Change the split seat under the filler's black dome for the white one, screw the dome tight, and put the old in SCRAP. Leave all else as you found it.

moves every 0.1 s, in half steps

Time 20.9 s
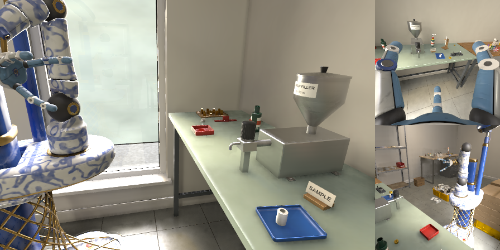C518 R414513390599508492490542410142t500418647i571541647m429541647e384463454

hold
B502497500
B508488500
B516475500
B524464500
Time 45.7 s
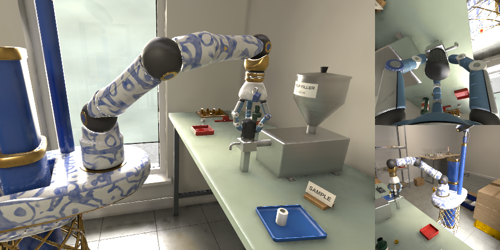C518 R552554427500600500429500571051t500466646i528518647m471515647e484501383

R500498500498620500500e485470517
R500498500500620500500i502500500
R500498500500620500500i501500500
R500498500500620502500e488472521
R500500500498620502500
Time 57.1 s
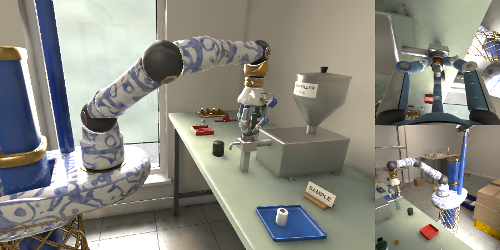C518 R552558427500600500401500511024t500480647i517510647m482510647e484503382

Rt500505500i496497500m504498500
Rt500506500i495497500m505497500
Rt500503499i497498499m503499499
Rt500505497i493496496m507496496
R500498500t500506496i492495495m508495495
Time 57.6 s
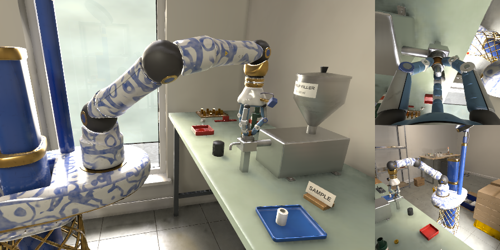C518 R552558427500600500401500511020t500483647i515509647m484510647e484503382

R500480500
R500458498
R499438494500502500500m507496497e494484511
R495432485500504500500t500505498i494496497m506497497e489482506
R488464453500510500500t500506498i493496497m507496497e475488481
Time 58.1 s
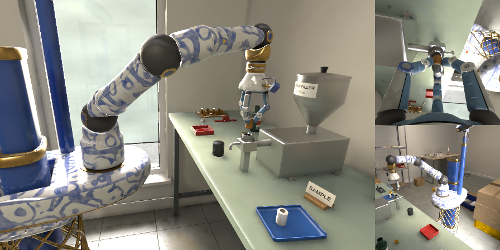C518 R551546425501600500401501513019t500483647i515509646m484509646e483500383

R480510425500514500500e461500453
R478552415500516500500
R477576421500518500500
R479588431500518502500
R482594434500518502500e473534451
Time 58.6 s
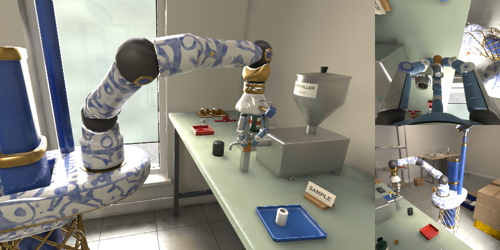C518 R546560406500600500403500526019t500483647i515509647m484509647e473503370

R485596438498518500500e476538454
R484596444500516500500
R486588454500512500500
R488578464500508500500
R494558481
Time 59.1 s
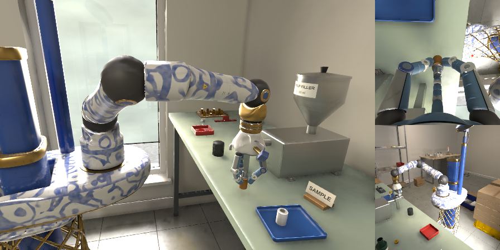C518 R542585392500600500408500538019t500483647i515509647m484509647e468512360

R496538493500502500500
R500520500
R500508500t500504498i495497498m505498498
hold
Ri494496497m506497497
R500502502t500505498m507496497
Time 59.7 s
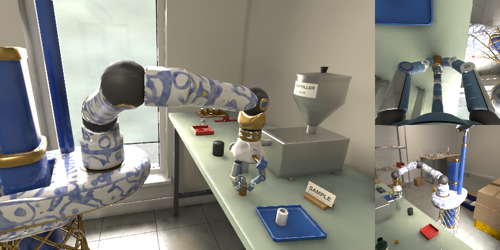C518 R542589392500600500408500539019t500483647i515509647m484509646e469514359

Rt500506498i493495497
R500502500t500504499i495497498m506497498
Rt500501499i498499499m502499499
R500500500t500499500i501500500m499500500
Rt500498500i501501500m499501500
R500494500t500498500i502501500m498501500
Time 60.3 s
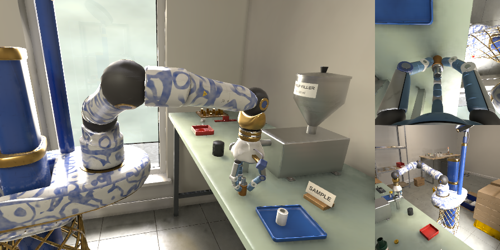C518 R542589392500600500408500539022t500482647i516510647m483510647e469514359

R500478500t500497500i502501500m498501500e498496500
R500456500t500494500i505503500m495503500e495486503
R501430496500504500500t500493500i507503500m495503500e492474510
R506414489500506500500e491466514
R516418468500508500500e497474515
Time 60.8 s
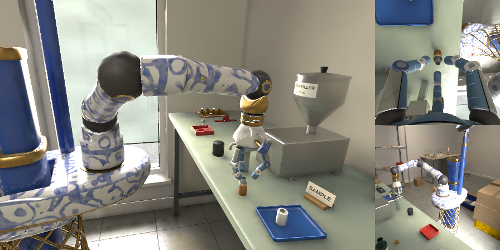C518 R543576391500600500409500541035t500474647i522513647m478513647e467509361

R528436447500510500500e506488511
R536468429498512500500e516506507
R540502420498512500500e525522501
R540528418498512500500e526534498
R537542423498512500500
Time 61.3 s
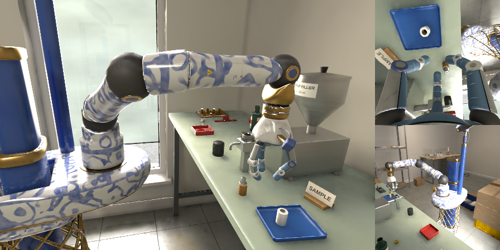C518 R552570373500600500413500550037t500473647i523513647m477513647e471511362

R530544438498508498500
R521538457498504498500
R511526477
R504512491
R502504498500502498500
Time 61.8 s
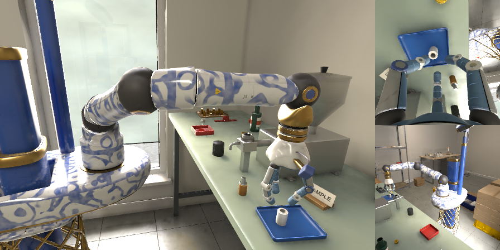C518 R556577363500600500415500553037t500473647i523513647m477513647e475517362

hold
R500500500500500500500
hold
hold
R509516494t500502500i498499500m502499500
R518532490t500504499i495498499m505498499
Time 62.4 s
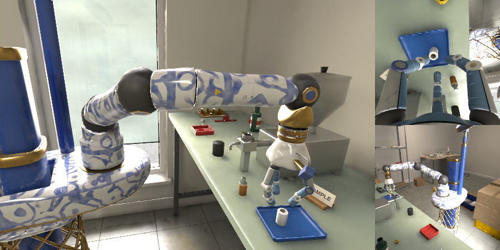C518 R557578363500600500416500554037t500474647i523513647m477513647e476518362

R517544492t500502500i498499500m502499500
R505542497t500503499i496498499m504498499
R500530500t500499500i501500500m499500500
R500514498
hold
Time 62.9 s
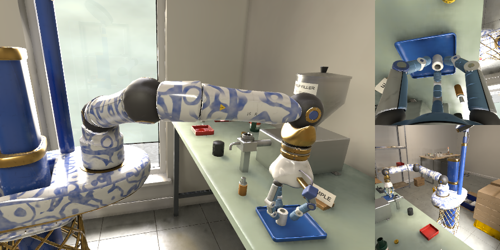C518 R559587361500600500416500553031t500476646i520512646m480512646e478522362

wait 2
Rt500502500i498499500m502499500
Rt500504500i496498500m504498500
hold
Rt500504500i496498500m504498500
Rt500504500i496498500m504498500
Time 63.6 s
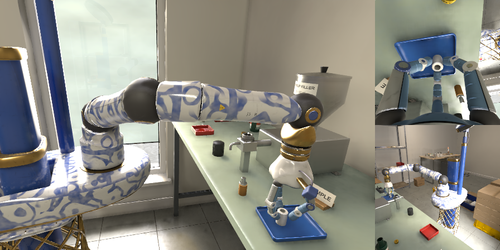C518 R559587361500600500416500554026t500479646i518510646m482510646e478522362

Rt500504500i496498500m504498500
Rt500504500i496498500m504498500
Rt500502499i497498498m503498498
Rt500504497i493496496m507496496
hold
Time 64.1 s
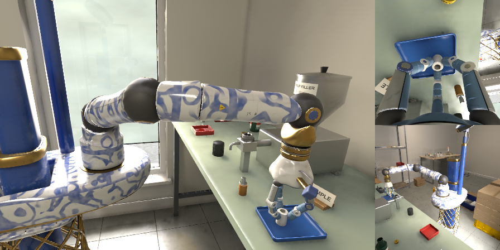C518 R559587361500600500416500554020t500482646i516509646m485509646e478522362

R500496502i494497497
R498478502500500498500m505497497e495496497
R498458509499498496500t500504499
R494440530496494489500
R492430557492488481500
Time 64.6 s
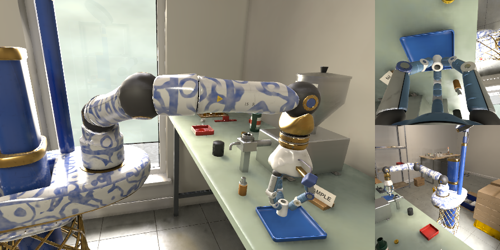C518 R559580364504600498415504552019t500482646i515508646m485509646e475518362

R488430578489484478500
R488436588491482477500e455446501
R489442592494480481500e466458505
R489444594497478486500e480464512
R490448598499476494500e499468523
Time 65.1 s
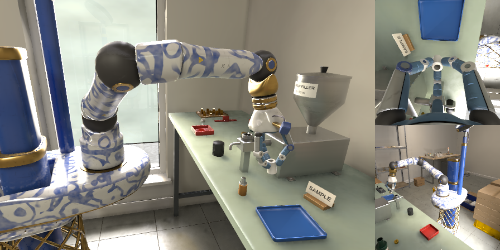C518 R556563386523597493410524536019t500482646i515508646m485509646e465504363

R491452600500476502500e516476529
R491454600503478512500e534484536
R493458600504478518500
R493462602505480523500
R493468600505482525500
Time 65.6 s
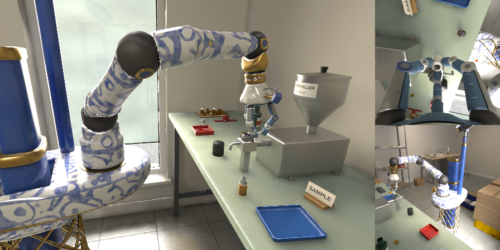C518 R554552413514599498403514518019t500482646i515508646m485509646e475499374

R494482585503486524500
R494496567502492518500
R498502537500496510500
R499504513
hold
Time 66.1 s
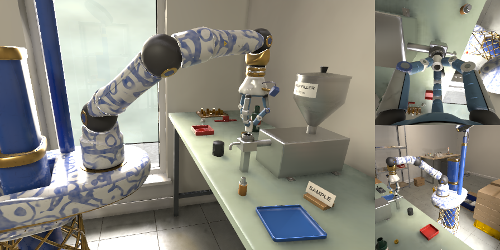C518 R552550427500600500401500511019t500482646i515508646m485509646e484500384

hold
hold
R500500500t500505498m504496498
R500504498
R500508498
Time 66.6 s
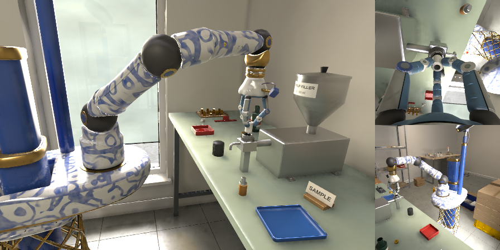C518 R552551427500600500401500511019t500482646i515508646m484508646e484500384

R502510498
R502510500e503512495
R500512500
R500512500
R500510500
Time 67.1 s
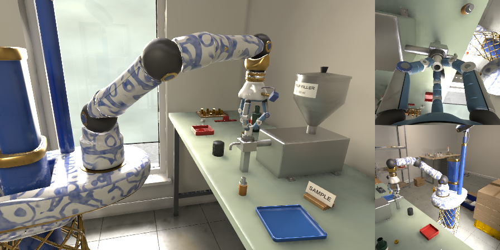C518 R552554427500600500401500511019t500482646i515509646m484508646e484502383

R500512500m506498498
R500512498
R500512498
R500512500
R500512500
